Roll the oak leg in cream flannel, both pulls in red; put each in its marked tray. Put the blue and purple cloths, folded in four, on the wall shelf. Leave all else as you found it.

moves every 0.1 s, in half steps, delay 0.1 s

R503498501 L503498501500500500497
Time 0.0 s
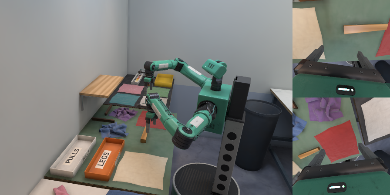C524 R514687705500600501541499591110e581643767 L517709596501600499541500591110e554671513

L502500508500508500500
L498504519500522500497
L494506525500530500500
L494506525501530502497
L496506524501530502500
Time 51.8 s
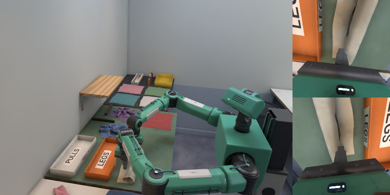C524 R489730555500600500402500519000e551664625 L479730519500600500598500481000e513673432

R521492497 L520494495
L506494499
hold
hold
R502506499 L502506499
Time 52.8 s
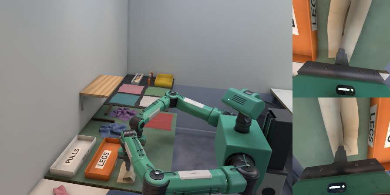C524 R492733555500600500402500519000e552667626 L482733519500600500598500481000e514675431

R502510499 L502508499
hold
hold
R495502503 L496504500
R488502504 L487502502
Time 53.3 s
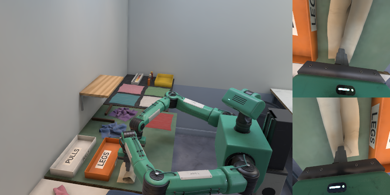C524 R492734555500600500402500519000e551667626 L482733519500600500598500481000e513675432

R486502503e492500488 L486502503
R487502502 L486500503
R488502504 L486500503
R488504504 L486500503
R488506504 L487502502
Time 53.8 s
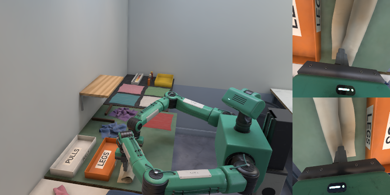C524 R488734556500600500402500519000e550667624 L477734520500600500598500481000e513676434

R488508504 L487504502
R488510504 L488506504
R490510503 L490508503
R492512502 L492510502
R492510502 L492510502
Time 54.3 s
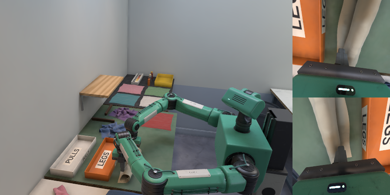C524 R484737556500600500402500519000e549669623 L474736520500600500598500481000e513677436

R490508503 L490506503
R487506502 L489504501
R487504502 L490502503
R490500503 L492500502
R495492503 L496492502
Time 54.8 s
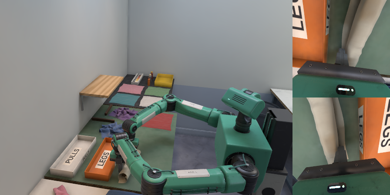C524 R481739557500600500402500519000e548671621 L471738521500600500598500481000e512678438

R498484501 L498486501
R499476498 L500478500
R499472498 L500472500
R500472500e499484494 L500470500
R503476501 L502474499
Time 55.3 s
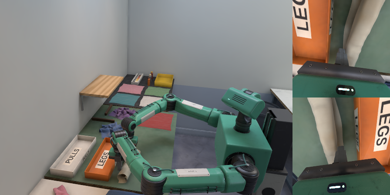C524 R480734557500600500402500519000e548668620 L470733521500600500598500481000e512676438

R506480499 L507478496e502484499
R513486498 L514484497e501488497
R522490496 L522486496
R527490496 L527488496
R519494497 L521494497
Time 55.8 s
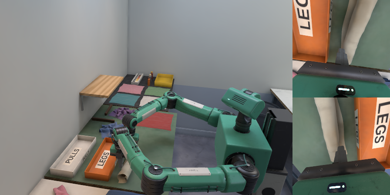C524 R484730556500600500402500519000e550665622 L474728520500600500598500481000e513673436

hold
hold
hold
L502498499
hold
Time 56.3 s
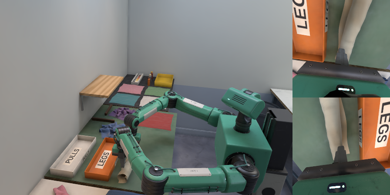C524 R484730556500600500402500519000e550665623 L475728520500600500598500481000e513673435

hold
R503496501 L502496499
hold
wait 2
R496480506501502506500 L497484495502490504500
R489464514503502510500 L493470490504480507500
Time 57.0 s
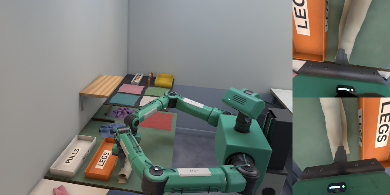C524 R483727558497600500402497520000e550664623 L474726519498600501599502486000e513672435

R487458515504502512500 L491464491502478508500
R486464516502504513500 L489468492501478506500
R485472519502504513500 L488476495504478507500
R485480519502504513510 L487484497504476507507
R483490515504502512507e504492503 L489490501508474507500e501494497
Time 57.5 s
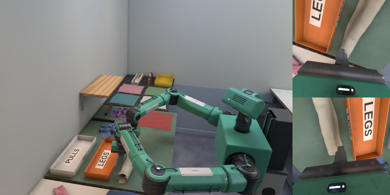C524 R479719562487599502404486522010e553660626 L471720518492600502600508506004e514669432

R484496517503502510500e504494503 L490492507512472507506
R484498517503502510506 L490494507513472509500
R482496518504502512510 L488496508513472509505
R484496517504504512500 L487496509515472508500
R484498517504504512504 L486496507515472508505
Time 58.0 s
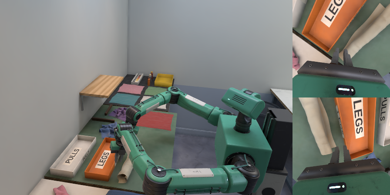C524 R474719567476597506406475524018e554659628 L467718520481598512592513537020e515669429

R484498517504502512500 L486496507512472507500
R484498517504502512505 L483496511512472507505
R482498518504502512500 L482496513515472508500
R482496518503502510504 L483496511515470508505e500502500
R481496516503502510500 L481496512515470508500
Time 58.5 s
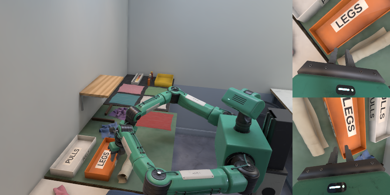C524 R469719572467594509409466525027e555659629 L462718523471594517579513560030e515670428

R481496516504502512504 L479494512513472509505
R480498519504504512500 L478496515513472509500
R480498519504504512505 L478496515515472508505
R480496519504502512500e499498498 L478496515515472508500
R479496517504502512504 L477496516513470509505
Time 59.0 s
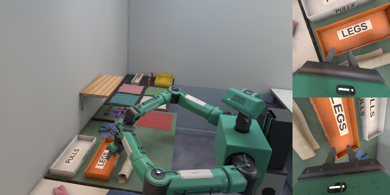C524 R463719577458590513414456526036e556659630 L455717527459589520558509581040e514672430

R481496516504502512500 L477496516513472509500
R480498519504502512505 L476496519515472508505
R478496518503502510500 L474496520515472508500e495500527
R481496516503504510500 L476496519512474507500e494502529
R489496510 L488494512507484505500e496506520
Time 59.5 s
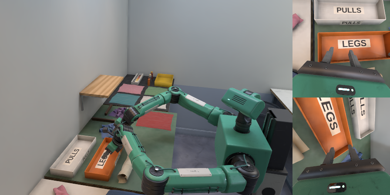C524 R456718582449584517420446527045e556659631 L448717533447583518533500595050e513673436

Le498504510
hold
hold
L502498499
B500497500
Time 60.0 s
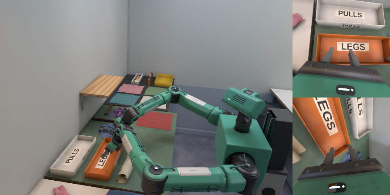C524 R456718582449584517420446527045e556659631 L447717533446582518532500595050e513673437

B501490501
B501483502
B502476503
B502470504
R503498501 B503463504
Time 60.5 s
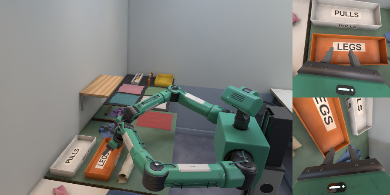C524 R456718590448584517420446526045e556659640 L448717541446582518531500595050e515673446

B503457505
B503452506
B504447506
B504443506
B504440507
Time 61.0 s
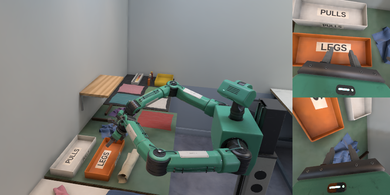C524 R458718614448584516420446524045e557659666 L451717565445582516529500596050e519673471

B505436508
B505433508
B505432507
B505430508
B506429508
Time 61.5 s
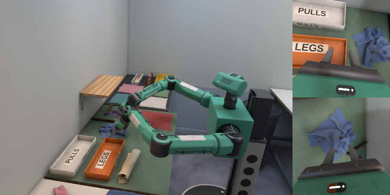C524 R459718649448584514419446521045e556659701 L454717599445582514526500597050e525673504

B505430508
B505431508
B505432508
B505434507
B505437507
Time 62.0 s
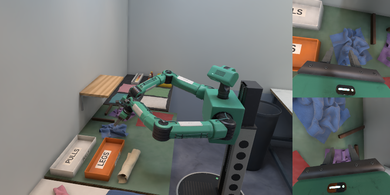C524 R459718681447584512418446519045e555659736 L455717632444582513523500597050e529673539

B505441507
B504445506
B503450506
B503455506
B503460504
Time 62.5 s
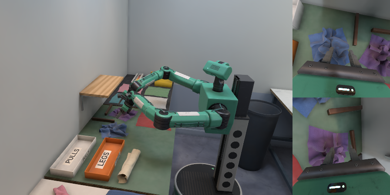C524 R459718705447584511418446517045e553659764 L456717656444582511520500598050e532673566

B503466503
B502473503
B501480503
B501487502
B501493501
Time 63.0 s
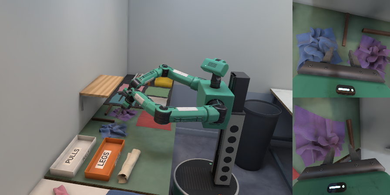C524 R458718715447584510418446516045e551659776 L456717666444582511520500598050e533673578

hold
hold
hold
hold
hold
R475506508500498500500 L478508509
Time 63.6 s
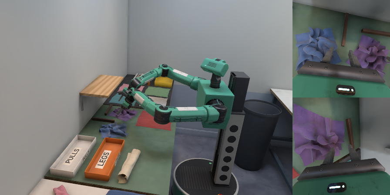C524 R458718715447584510418446516045e551659777 L456717666444582511520500598050e533673579

R447514515 L454518516500500500497
R437520518499498498500 L447526519
R444520517499496498500 L451524518
R452516515 L456518515
R455514513500498500497 L461518512501498502500
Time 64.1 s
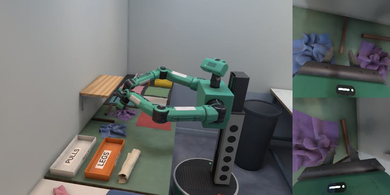C524 R443723720448585509416447514045e547666770 L442723671444582511520500598047e530678591

R461516511499496498500e482520464 L463520511
R464518509 L465522511501500502497
R470518508500498500500 L470522511501500502497
R479518503500496500500 L475522508
R485516505 L478518506
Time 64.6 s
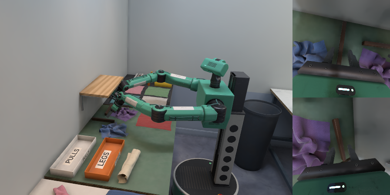C524 R433728722449586507415449512042e543671763 L433729674444582511519500598044e529682601

R488516504 L479518503
R489518501 L482520504
R489518501 L483520502
R492518502 L486520503
R496518500 L487520502500500500497
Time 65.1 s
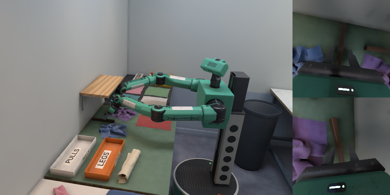C524 R429734723449586506415448512042e542676759 L427736675444582511519500598044e529686608

R498518501 L491520500500500500497
R500516500 L495516498e501508524
L499508498
R502500499 L502500499
hold
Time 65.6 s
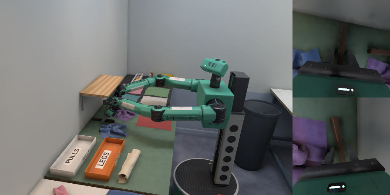C524 R428738723449586506415448512042e541678758 L424740675444582511519500598041e529687612

hold
R504500500500500500496 L504498498500500500496
R504502500
R504502500 L504496498500500500496
R504502498500500500496
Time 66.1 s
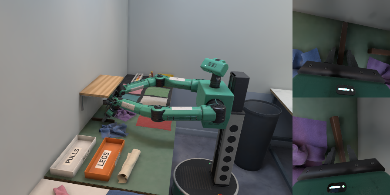C524 R429739723449586506415448512038e541678758 L425740675444582511519500598033e529687612

R504502498 L504496498500500500496
R504502498500500500496
L502498499500500500496
R503502501500500500496
L504498498500500500496
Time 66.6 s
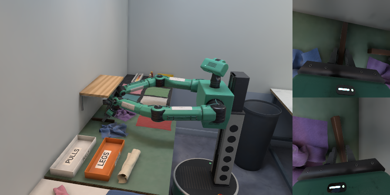C524 R429739723449586506415449512026e541679758 L424740675444582511519500598025e529687612

R504502498502500499496
L504498498501500502496
R502502499500500500496
L502498499500500500496
R503506501500500500496
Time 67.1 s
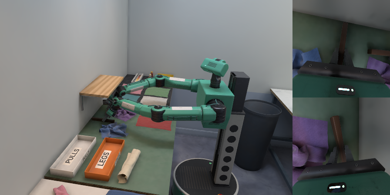C524 R429739723449586507415448512022e541679758 L425740675443582511519500598018e529687612

hold
R502506499500500500496
hold
hold
R504500500501500502500 L504494498
R509496500 L506488499
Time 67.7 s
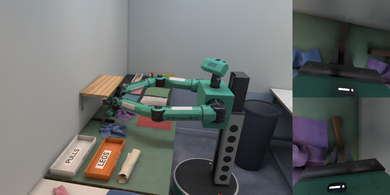C524 R429739723448585507416447511021e542679759 L425739675444582511519500598017e529687612

R513492498502500504500 L510484497
R516488497500500504496e504490512 L514482497
R518480496500500504496e504484512 L519480497
R521476497501500506500 L522478494
R523478493 L522480494
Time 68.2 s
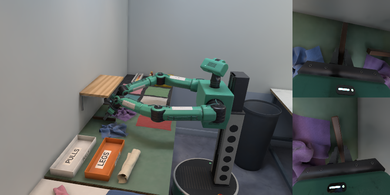C524 R433736722444583507418444511017e544674765 L428735674444582511519500598017e529685606

R526478494502500504506 L524480495
R528474493 L529476495
R532474493 L534472492
R537470493 L540470491
R539468489 L547468490
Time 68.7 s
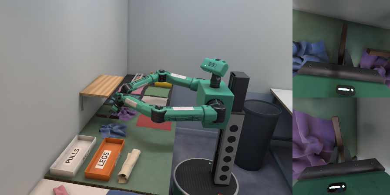C524 R441729721443582508419442511017e547669771 L436729673444582511519500598017e529681597

R544472490500502500500e511480517 L551470486e507478461
R547476486e512476516 L551476482500502500500
R550480484 L550480480500512500500
R555484480499502498500 L552482479500522500500
R558488478 L553486476500526500500
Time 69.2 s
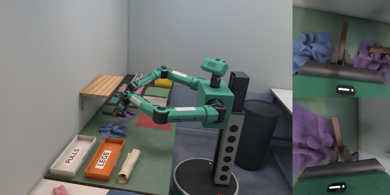C524 R454724717443582508419443512017e551663777 L450723668444582516527500596017e532677581

R562488476501502497500 L556486473500528500500
R567488474501504497500 L557486470500528500500
R569488473498504496500e507484505 L557488467501526497500e523498438
R567492474e506482504 L557490467499528498500
R567492474501502497500 L557490470500528500500
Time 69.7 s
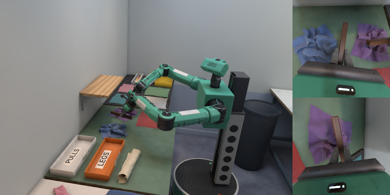C524 R471721710445583509418444515017e554658780 L466720660451582530551500586017e539676563

R566496476501502497500 L556494473500526500500
R562496476499502498500 L556496473500526500500
R558498478499502498500 L552498474500528500500
R557498481 L552498474500530500500
R556500482e501492497 L553498476500530500500
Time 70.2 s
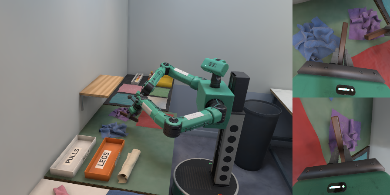C524 R488721703446584510418445516017e555656781 L480719652461582542572500569017e547679548

R556500482499500498500e501492497 L552498479500530500500
R555500480e499494494 L552500479500532500500
R556500482501500497500 L553500476500532500500e526506467
R554502482 L551500477500530500500e527502469
R554502482 L551500477498530501500
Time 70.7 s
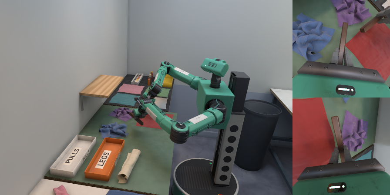C524 R504721698447584511417446516017e555654780 L496720645476582553591500542017e556680537

R554504482 L551502477498530501500
R552504483499500498500 L551502477500530500500
R550506484 L550504480500530500500
R551506486 L550504480500530500500
R551508486 L550506480499530498500
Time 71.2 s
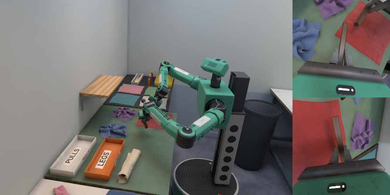C524 R518723693448585510417447516017e553654778 L510721639492582557599500514017e563683530

R551508486499500498500 L549506478499530498500
R547508488e493498486 L548506481498530501500
R547510488e492496484 L548508481498530501500
R547512488 L547510481500530500500
R541512489501500497500 L542510481500528500500e516504488
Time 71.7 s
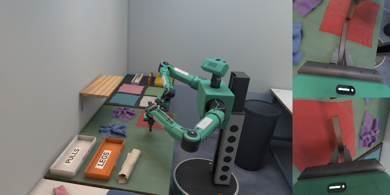C524 R531726689449585510416448517017e551653773 L522724633508582557599500486017e569685525

R526506494 L527506491500518500500e506496495
Le498496501
L503498501
hold
hold
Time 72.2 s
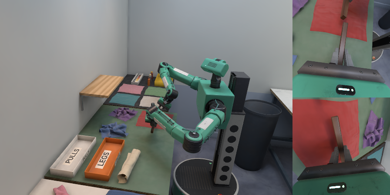C524 R533727689450586510416449516017e550654772 L525724632511582557598500480017e571685524

hold
R501500502 L502498504
L500498504
hold
hold
hold
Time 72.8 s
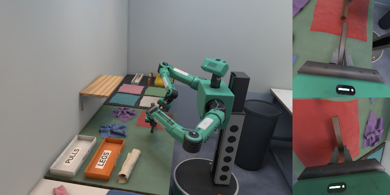C524 R533727689450586510416449516017e550654771 L524724632511582557598500480017e570685525

R502504499496500488500
R501512497494500474500
R501514497493500468500
R500514496492500470500
R503514496492500470500
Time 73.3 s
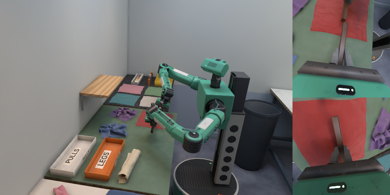C524 R533730687469595506407469519017e551658775 L524724632511582557598500481017e570685525

R505514497494500470500 L503498501
R504512498494500470500
R505512497493498472500e498522505
R504512500496500482500e498514501
R504514503497500490500
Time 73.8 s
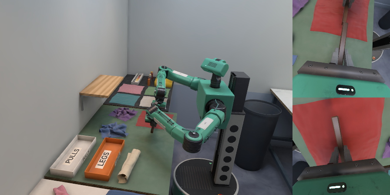C524 R534734687495600501402495519017e550664777 L524724632511582557598500480017e570685525

R503514501499500494500
R501514502
R501514502499500498500
R503514501498500496500
hold
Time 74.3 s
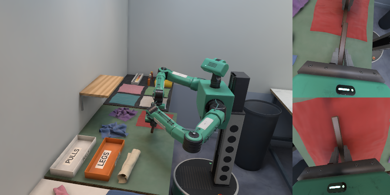C524 R534739687499600500402500520017e550668777 L524724632511582557598500481017e570685525

R503502501
hold
hold
R504502503500500500515
hold
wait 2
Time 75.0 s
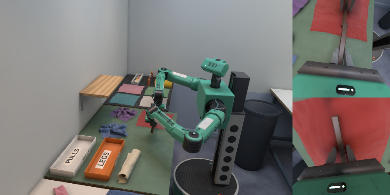C524 R534739687499600500402500519032e550668777 L524724632511582557598500480017e570685525

hold
hold
R503478501
R504460503
R506460504
R510472506 L504498503
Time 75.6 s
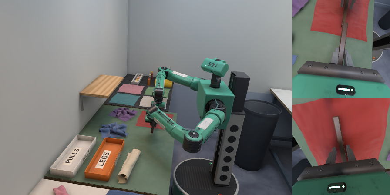C524 R534733687499600500402499519032e551665778 L524724632511582557598500480017e570685525

R519482511 L504500507
R531490514 L506500513
R548496521e514492520 L510500520
R565496528e520490526 L513500527
R574496533e523494533 L515500535
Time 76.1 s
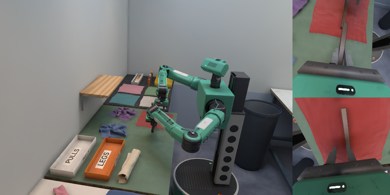C524 R545730692499600500402499520032e554662783 L526725636511582557598500481017e568685526

R576496532 L518502540
R575498530 L519504544
R567498527 L520504546
R551498522 L519504547
R534500515 L519504547
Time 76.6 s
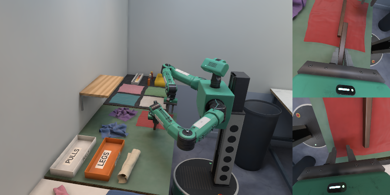C524 R563730699499600499402499520032e560662791 L531726648511582556598500481017e561686532

R519500506 L520506550
L521506556
L524506566
L523506573e453496554
L523508578
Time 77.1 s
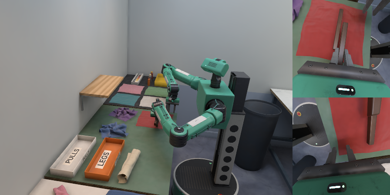C524 R565730700500600500402500520032e561662792 L537729667511582556598500480017e551687544

L524508575
L522508567
L518510560
L514512547
L511512530
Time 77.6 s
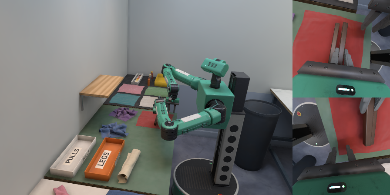C524 R565730700500600500402500520032e561662792 L541732682511582556598500481017e541688559

L505512515
L503514505
L503516501
L503518501
L501520502
